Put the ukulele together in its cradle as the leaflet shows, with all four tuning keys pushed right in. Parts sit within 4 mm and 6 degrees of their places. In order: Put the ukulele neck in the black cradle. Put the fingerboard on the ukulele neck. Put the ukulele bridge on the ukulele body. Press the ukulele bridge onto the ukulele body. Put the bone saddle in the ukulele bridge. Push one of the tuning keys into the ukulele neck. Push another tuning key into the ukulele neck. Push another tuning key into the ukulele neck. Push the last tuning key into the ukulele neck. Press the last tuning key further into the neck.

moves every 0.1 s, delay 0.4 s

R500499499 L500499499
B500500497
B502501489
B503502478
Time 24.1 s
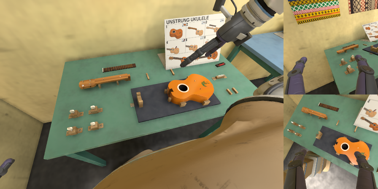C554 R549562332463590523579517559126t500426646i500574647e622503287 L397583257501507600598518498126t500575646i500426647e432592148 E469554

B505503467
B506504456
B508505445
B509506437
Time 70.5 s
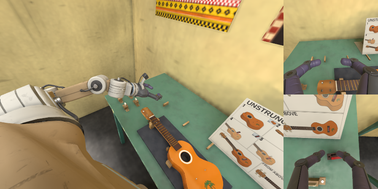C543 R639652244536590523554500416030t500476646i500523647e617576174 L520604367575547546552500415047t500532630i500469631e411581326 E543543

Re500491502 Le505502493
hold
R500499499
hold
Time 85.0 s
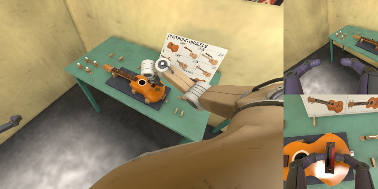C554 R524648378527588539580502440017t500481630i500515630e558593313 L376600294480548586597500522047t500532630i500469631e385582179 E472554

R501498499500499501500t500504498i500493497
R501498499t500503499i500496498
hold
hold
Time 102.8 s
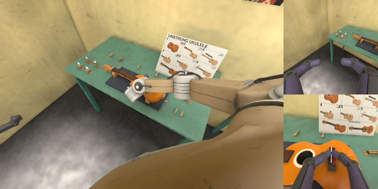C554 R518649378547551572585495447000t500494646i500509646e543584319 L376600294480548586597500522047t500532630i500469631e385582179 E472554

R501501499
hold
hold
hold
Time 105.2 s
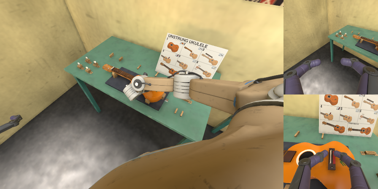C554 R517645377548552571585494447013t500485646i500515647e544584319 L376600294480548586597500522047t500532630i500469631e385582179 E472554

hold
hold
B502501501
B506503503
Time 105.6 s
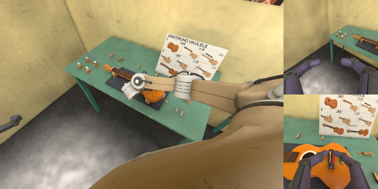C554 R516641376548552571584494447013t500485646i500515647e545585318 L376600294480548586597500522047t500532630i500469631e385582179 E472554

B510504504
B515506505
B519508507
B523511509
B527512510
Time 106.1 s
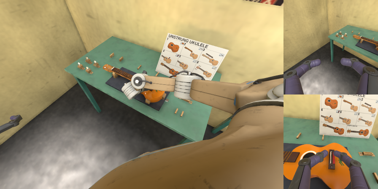C554 R516641376548552571584494447013t500485646i500515647e544585319 L375600294480547586597500522047t500532630i500469631e384582180 E472554

B532514511
B534515512
B538517513
B540517514
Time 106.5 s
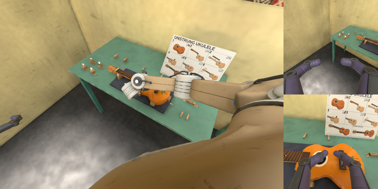C554 R516641376548552571584494447013t500485646i500515647e544584319 L375600294480548586597500522047t500532630i500469631e384582180 E472554

B544519516
B545520516
B547521517
B547521517
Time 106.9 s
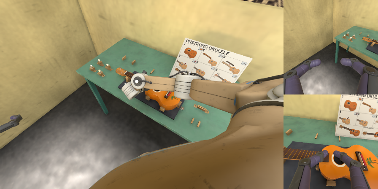C554 R516641376549552571584493447013t500485646i500515647e544585319 L375600294480548586597500522047t500532630i500469631e384582180 E472554

B549522518
B548521517
B549522518
B549522518
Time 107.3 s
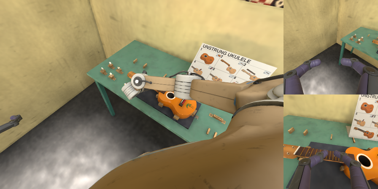C554 R517641376549552570584493447013t500485646i500515647e544585318 L376601294480548586597500522047t500532630i500469631e385582179 E472554

B548521517
B546520516
B545520516
B543519516
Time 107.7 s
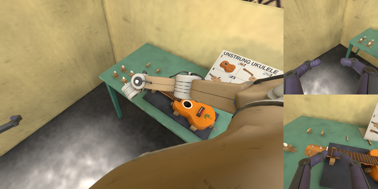C554 R517641376549552570584493447013t500485646i500515647e544585318 L376600294480548586597500522047t500532630i500469631e385582179 E472554

B541518515
B538517514
B534515512
B532514511
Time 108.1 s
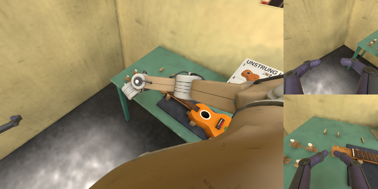C554 R517641375549552570584493447013t500485646i500515647e545585318 L376600294480548586597500522047t500532630i500469631e385582179 E472554

B528512510
B523510508
B520509507
L502498499 B515507506
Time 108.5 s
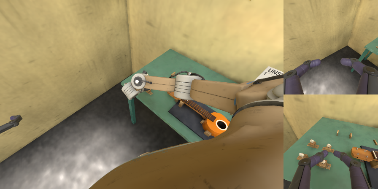C554 R517641375549552570584493447013t500485646i500515647e545585318 L376600294480548586597500522047t500532630i500469631e385582179 E472554

B511505504
B506502502
hold
hold
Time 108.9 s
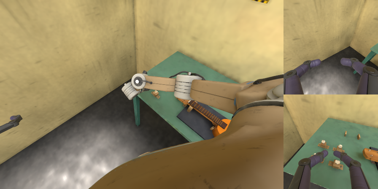C554 R517641375549552570584493447013t500485646i500515647e545585318 L376600294480548586597500522047t500532630i500469631e385582179 E472554

hold
hold
hold
hold
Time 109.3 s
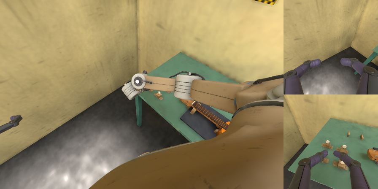C554 R517641375549552570584493447013t500485646i500515647e546585318 L376600294480548586597500522047t500532630i500469631e385582179 E472554

hold
R506499497500503502500t500497500i500503500
R511502494500507504500t500491500i500509500
R517511489500511505500
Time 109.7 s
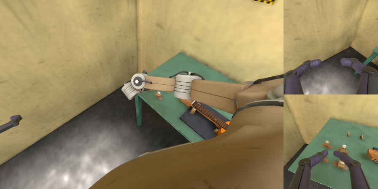C554 R517641376549552571584493447013t500485646i500515647e545585318 L376600294480548586597500522047t500532630i500469631e385582179 E472554

R520520486499514505500
R520522485499513504500
R518519486499511503500
R514515491500508502500
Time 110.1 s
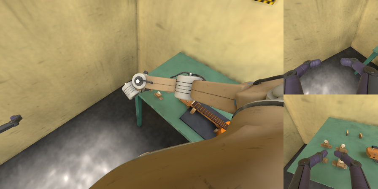C554 R518642375550553568582496443019t500482646i500517647e546586318 L376600294480548586597500522047t500532630i500469631e385582179 E472554

R510512496
R506506499
R503501499500501500500
hold
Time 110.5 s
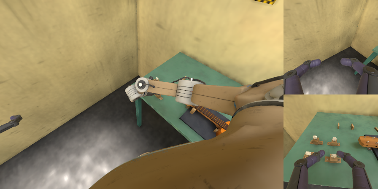C554 R527651368559557557569500428031t500476646i500524647e547590314 L376600294480548586597500522047t500532630i500469631e385582179 E472554

hold
R503505501500499501500
R505512503
R506515504
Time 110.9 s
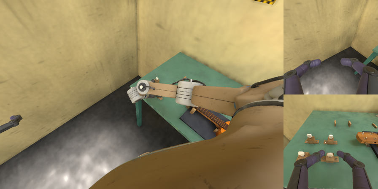C554 R528654368561557556568500426031t500476646i500524647e547590314 L376600294480548586597500522047t500532630i500469631e385582179 E472554

R505515503
R504512503
R503509502
R503504501
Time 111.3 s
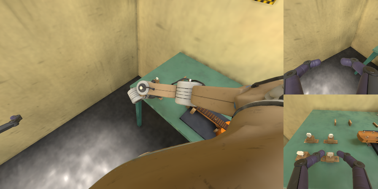C554 R529657369560557556568500427031t500476646i500524647e545589314 L376600294480548586597500522047t500532630i500469631e385582180 E472554

hold
hold
R501499499
hold
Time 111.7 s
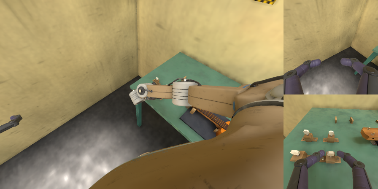C554 R530662370560557556568500427031t500476646i500524647e542588314 L376600294480548586597500522047t500532630i500469631e385582179 E472554

hold
Rt500505500i500495500
hold
Rt500505500i500495500
Rt500505500i500495500
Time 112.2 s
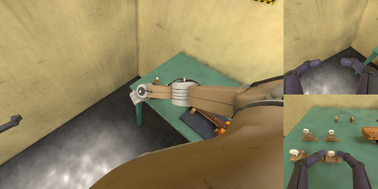C554 R530663370560557556568500427031t500476646i500524647e542588314 L376600294480548586597500522047t500532630i500469631e385582179 E472554

Rt500505500i500495500
Rt500505500i500495500
Rt500502499i500496499
Rt500506497i500489495
Rt500511495i500482492
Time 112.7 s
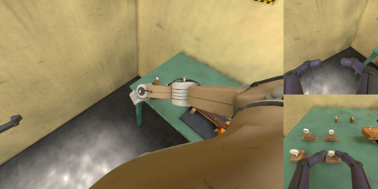C554 R530663370560557556568500427020t500482646i500519647e542588314 L376600294480548586597500522047t500532630i500469631e385582179 E472554

Rt500513494i500481491
R502498499
R502494499t500513495
R502490499
